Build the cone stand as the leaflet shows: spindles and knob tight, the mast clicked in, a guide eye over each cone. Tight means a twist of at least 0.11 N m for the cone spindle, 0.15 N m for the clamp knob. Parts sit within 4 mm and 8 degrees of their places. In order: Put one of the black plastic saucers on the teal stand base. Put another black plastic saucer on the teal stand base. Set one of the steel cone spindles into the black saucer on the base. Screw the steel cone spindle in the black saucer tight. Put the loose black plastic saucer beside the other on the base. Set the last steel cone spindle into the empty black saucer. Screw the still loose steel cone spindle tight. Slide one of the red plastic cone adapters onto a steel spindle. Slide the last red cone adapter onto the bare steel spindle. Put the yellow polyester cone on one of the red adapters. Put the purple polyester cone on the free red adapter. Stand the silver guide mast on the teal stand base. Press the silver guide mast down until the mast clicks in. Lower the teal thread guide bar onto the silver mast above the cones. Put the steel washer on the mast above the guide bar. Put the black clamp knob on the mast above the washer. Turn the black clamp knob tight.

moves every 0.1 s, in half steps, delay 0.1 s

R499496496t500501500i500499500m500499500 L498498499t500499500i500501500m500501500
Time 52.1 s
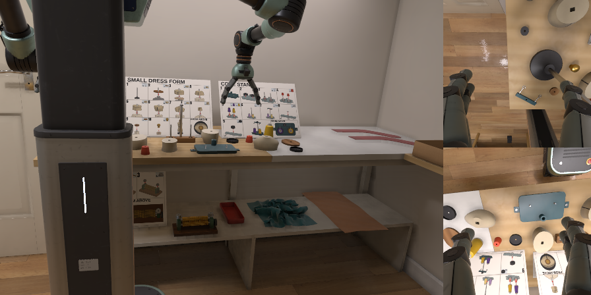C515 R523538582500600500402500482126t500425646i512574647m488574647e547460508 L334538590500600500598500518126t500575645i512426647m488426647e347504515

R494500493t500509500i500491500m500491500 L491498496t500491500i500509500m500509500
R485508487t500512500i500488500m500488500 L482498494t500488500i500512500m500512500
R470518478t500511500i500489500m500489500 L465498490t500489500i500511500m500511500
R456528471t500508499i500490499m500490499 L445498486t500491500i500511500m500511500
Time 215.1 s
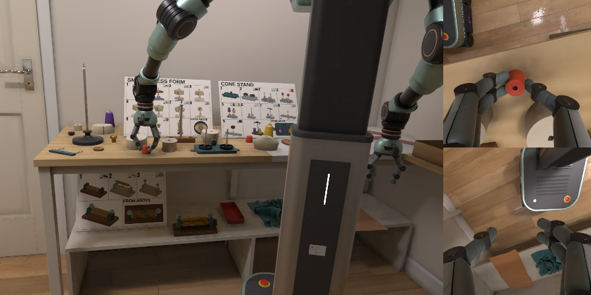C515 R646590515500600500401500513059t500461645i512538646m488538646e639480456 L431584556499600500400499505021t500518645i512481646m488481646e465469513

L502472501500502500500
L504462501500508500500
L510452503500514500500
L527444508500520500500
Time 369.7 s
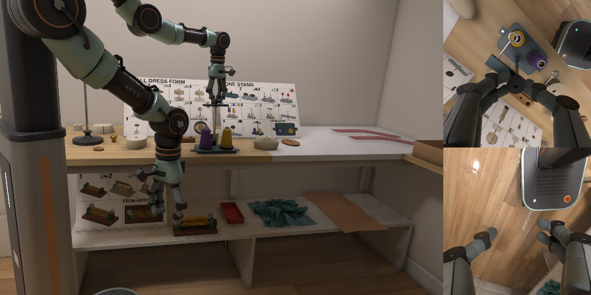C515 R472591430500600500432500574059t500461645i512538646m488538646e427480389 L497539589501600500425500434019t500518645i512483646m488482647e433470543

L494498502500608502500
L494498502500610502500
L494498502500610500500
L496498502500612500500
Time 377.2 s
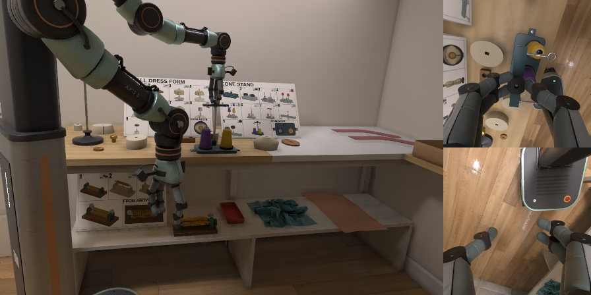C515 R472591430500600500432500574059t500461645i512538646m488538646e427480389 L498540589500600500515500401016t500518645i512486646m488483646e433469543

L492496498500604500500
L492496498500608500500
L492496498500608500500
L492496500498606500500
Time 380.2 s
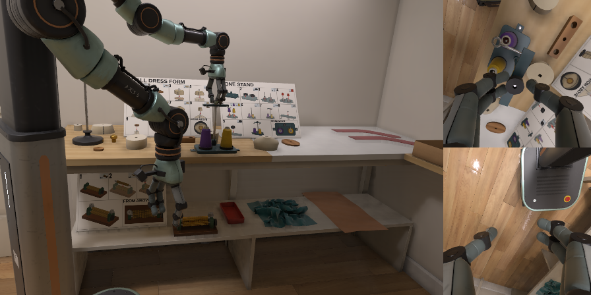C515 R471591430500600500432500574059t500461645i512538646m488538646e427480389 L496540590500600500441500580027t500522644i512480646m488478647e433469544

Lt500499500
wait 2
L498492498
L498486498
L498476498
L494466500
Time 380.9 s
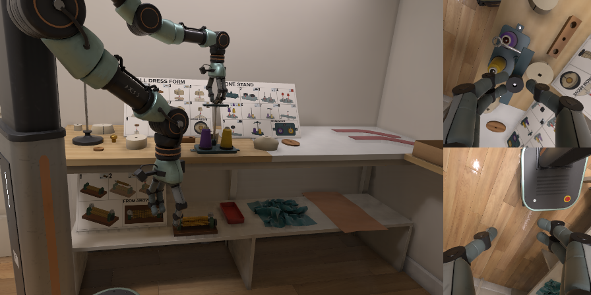C515 R471591430500600500432500574059t500461645i512538646m488538646e427480389 L496538590500600500440500580026t500522645i512480646m488478647e433470543

L476454507t500501500i500498500
L454446516i500498501m500499500
L437444526t500502501i500498501
L427448530
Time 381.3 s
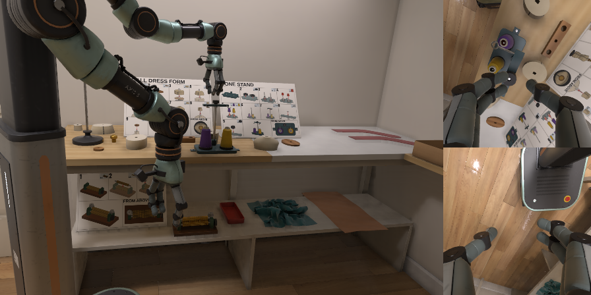C515 R472591430500600500432500574059t500461645i512538646m488538646e427480389 L490528593500600500440500580028t500523645i512478646m488478647e427475543

L427454528i500499500
L441462522
L459472517
L472482511
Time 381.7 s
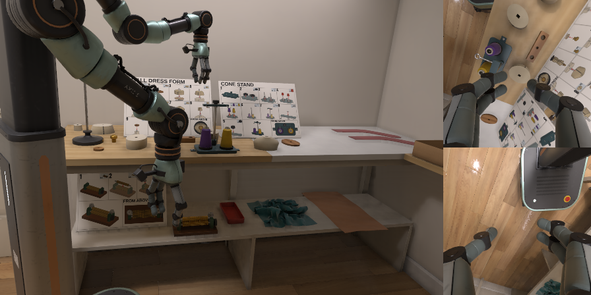C515 R471590430500600500432500574059t500461645i512538646m488538646e427480389 L476518599501600500441500580030t500524646i512477646m488477647e419478547

L486492502
hold
hold
hold
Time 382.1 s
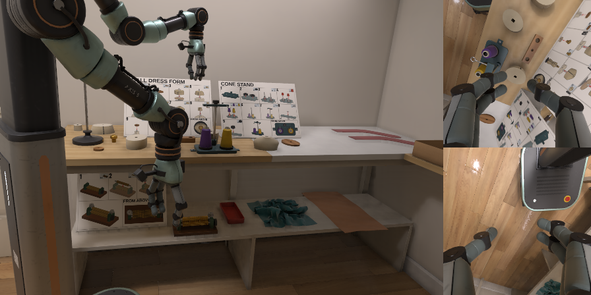C515 R471591430500600500432500574059t500461645i512538646m488538646e427480389 L474517600500600500441500580030t500524646i512477646m488477647e418479547

hold
hold
hold
hold
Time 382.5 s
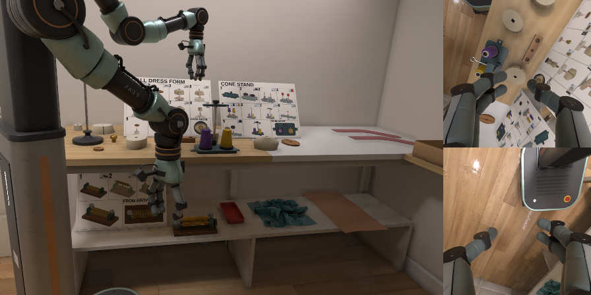C515 R471591430500600500432500574059t500461645i512538646m488538646e427480389 L474517600500600500440500580030t500524646i512477646m488477647e418479547

hold
hold
hold
hold
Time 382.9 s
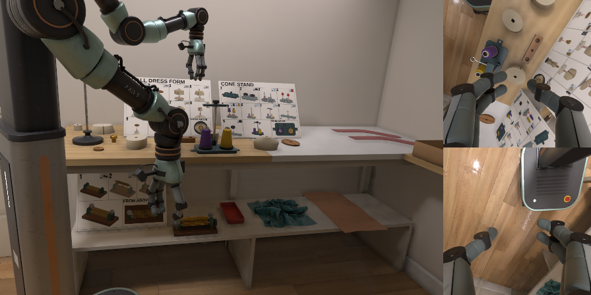C515 R471591430500600500432500574059t500461645i512538646m488538646e427480389 L474517600500600500440500580030t500524646i512477646m488477647e418479547

done
